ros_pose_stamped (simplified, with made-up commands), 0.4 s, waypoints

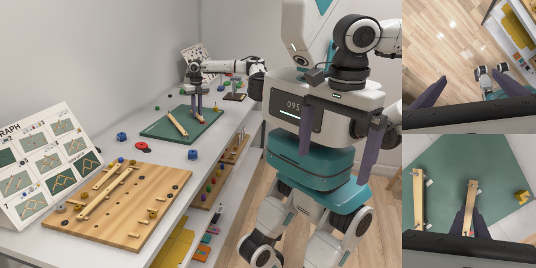R 24 -722 826, 0 0 -100, -98 22 0, 21. L 349 269 1107, 0 0 -100, 0 -100 0, 128. Base. Camera 884 574 1442, -51 -75 -43, -82 57 -2
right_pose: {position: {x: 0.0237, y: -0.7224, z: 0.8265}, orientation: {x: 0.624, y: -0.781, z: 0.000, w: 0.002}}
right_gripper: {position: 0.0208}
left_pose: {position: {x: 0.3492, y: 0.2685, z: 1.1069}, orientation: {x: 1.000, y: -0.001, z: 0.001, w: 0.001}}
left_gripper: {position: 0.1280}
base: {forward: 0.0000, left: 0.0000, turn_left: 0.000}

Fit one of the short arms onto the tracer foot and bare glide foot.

right_pose: {position: {x: 0.0236, y: -0.7224, z: 0.8245}, orientation: {x: 0.624, y: -0.782, z: -0.001, w: 0.002}}
right_gripper: {position: 0.0318}
left_pose: {position: {x: 0.3492, y: 0.2684, z: 1.1069}, orientation: {x: 1.000, y: -0.001, z: 0.001, w: 0.001}}
